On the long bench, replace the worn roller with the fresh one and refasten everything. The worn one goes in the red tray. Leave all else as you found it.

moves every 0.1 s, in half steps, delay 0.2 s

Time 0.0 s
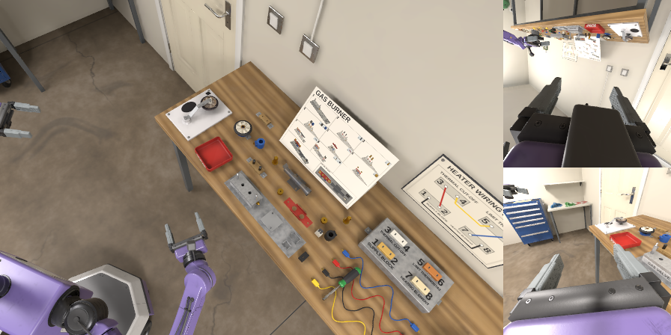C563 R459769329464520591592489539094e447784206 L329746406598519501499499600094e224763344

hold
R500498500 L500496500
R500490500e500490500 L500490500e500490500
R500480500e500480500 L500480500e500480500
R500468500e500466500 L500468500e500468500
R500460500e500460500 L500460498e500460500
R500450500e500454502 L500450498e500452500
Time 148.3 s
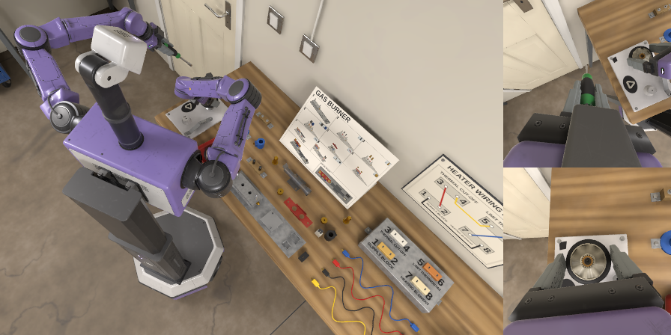C563 R472799481538582543575500434082e507709414 L430762515554582520513516402025e336702452

R500512500
R500512498
R500512498
R500514500
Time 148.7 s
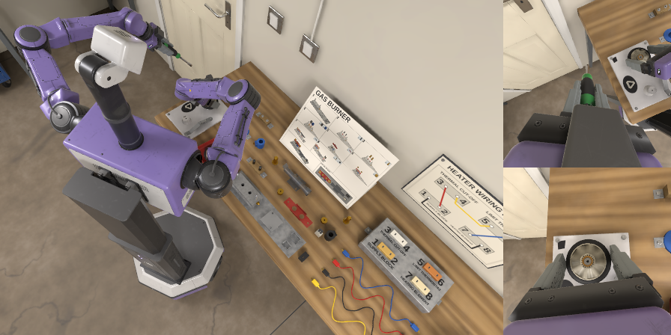C563 R472801481538582543575500434082e507710414 L430762515554582520513516402025e336702452

R500512500
hold
hold
hold
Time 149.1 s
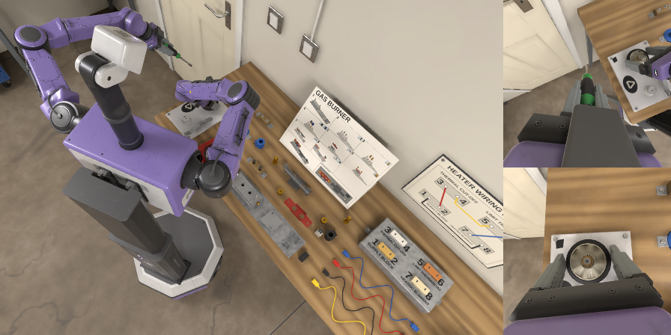C563 R472803481538582543575500434082e506712415 L430762515554582520513516402025e336702452

R500502500498500500512
hold
hold
hold
hold
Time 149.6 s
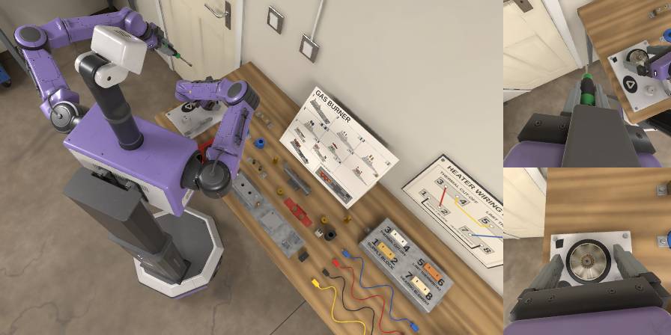C563 R472803481538582542575500434094e506712415 L430762515554582520513516402025e336702452

hold
R500494498
R500480498
R500460500
R500440500
R494434499498500502500
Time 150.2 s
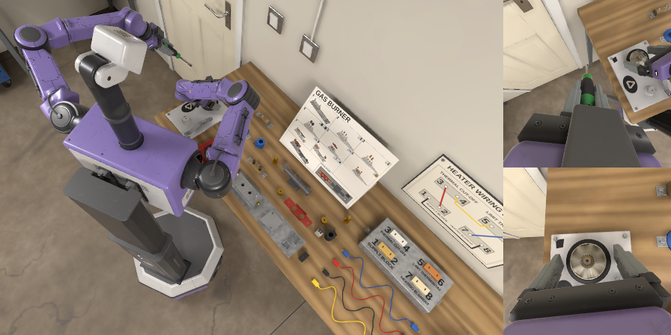C563 R472801481538582542575500434094e507710414 L430762515554582520513516402025e336702452

R479450495491502510500
R464474494483506517500
R456498491476508524500
R450508492474508527500
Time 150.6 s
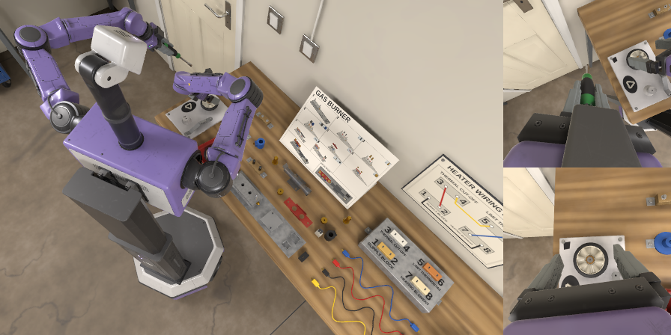C563 R469790481534586538574500433094e508705413 L430762515554582520513516402025e336702452

R448512491474508527500
R446514491472508527500
R445512489472508527500
R448512491474508529500
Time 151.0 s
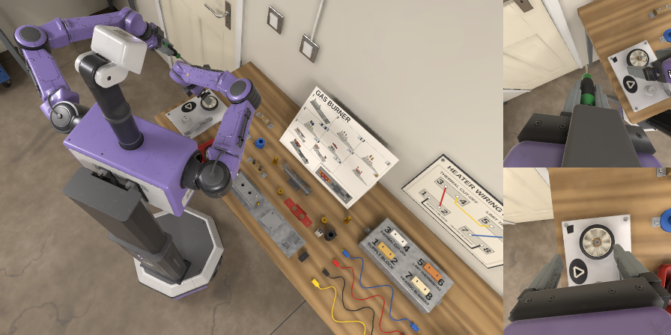C563 R459792479520596520570501428094e506711415 L430762515554582520513516402025e336702452

R452512490474508527500
R458516491476508524460
R469526495485506517460
R481530497495502507469
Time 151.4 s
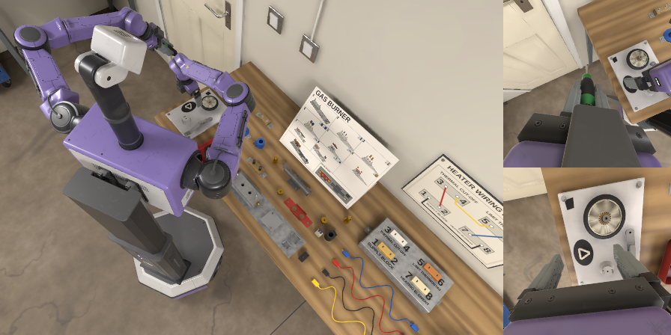C563 R450795477503600502566500425073e502717416 L430762515554582520513516402025e336702452

R492522499
hold
R500502500500500500500
hold
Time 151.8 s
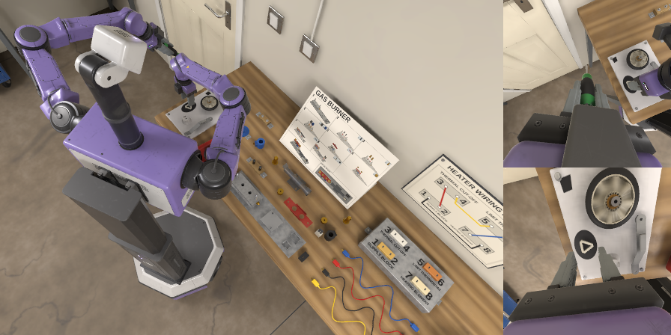C563 R447799477500600500565500424042e500721416 L429762515554582520513516402025e336702452

hold
hold
R500498498
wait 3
R502516500
R502532500
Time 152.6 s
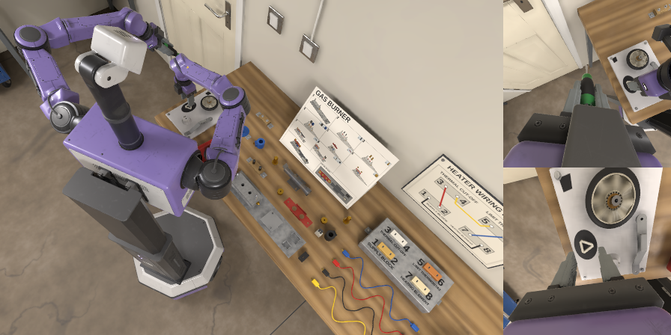C563 R447799477500600500565500424042e500721416 L430762515554582520513516402025e336702452

R500544500
R500544500
R502540500
R502532500
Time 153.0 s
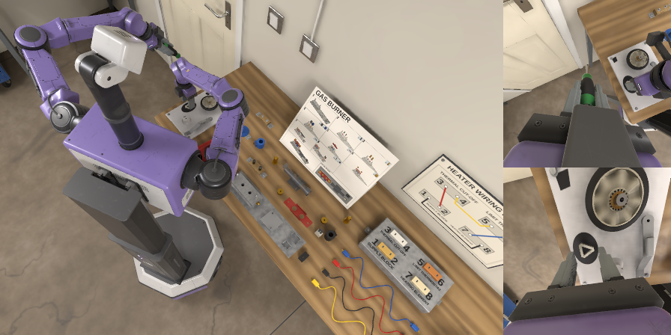C563 R447807477500600499565499424042e499725416 L430762515554582520513516402025e336702452

R500518500
hold
hold
R500500500500500502460
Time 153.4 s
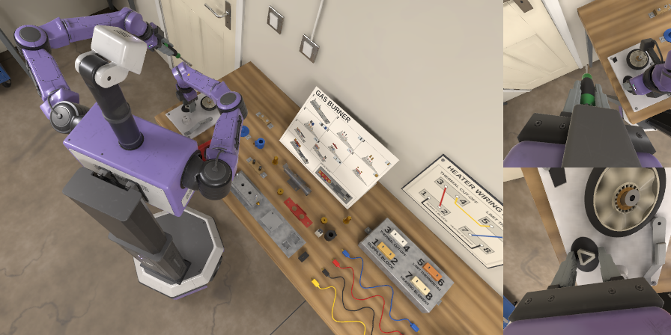C563 R447810477500600500565500424042e498728416 L430762515554582520513516402025e336702452

R500500500500500502460
R500500500500500500472
hold
hold
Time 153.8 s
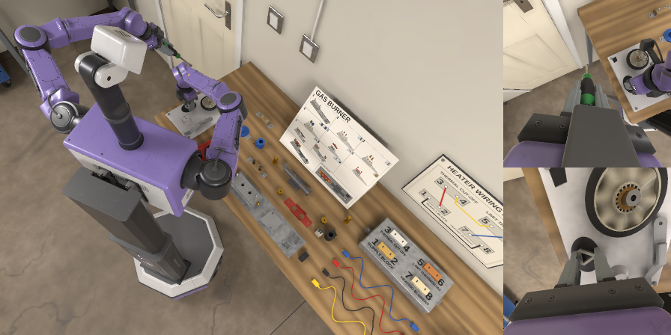C563 R447810477500600500565500424028e498728416 L430762515554582520513516402025e336702452

hold
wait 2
R502482498
R502460500
R508430501
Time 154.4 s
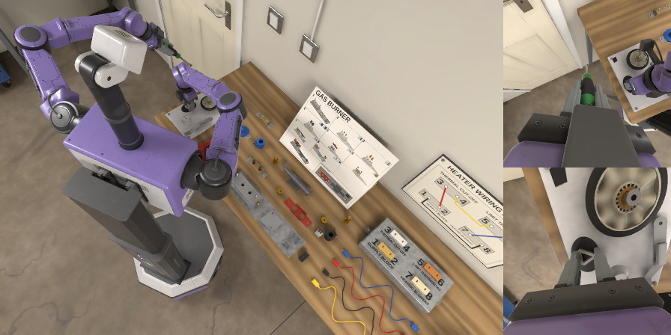C563 R447808477500600500565500424028e498727416 L430762515554582520513516402025e336702452

R518418501
R553434503
R584462504
R605488507
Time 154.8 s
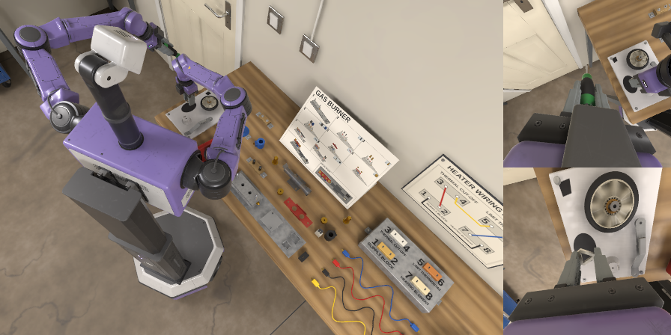C563 R453795478500600500565500424028e504719416 L429762515554581520513516402025e336702452

R603498507
R574510504
R541518501
R514518500
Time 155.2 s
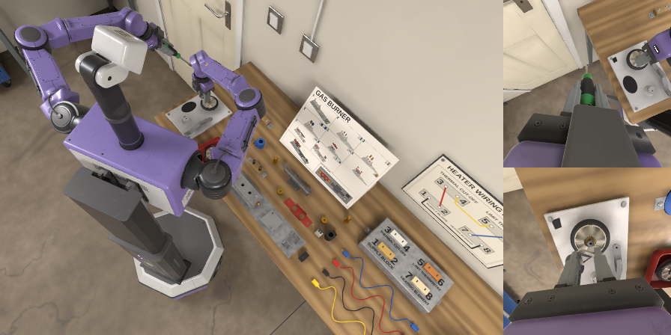C563 R469795479500600500565500424028e515718412 L430762515554582520513516402025e336702452

hold
hold
hold
hold
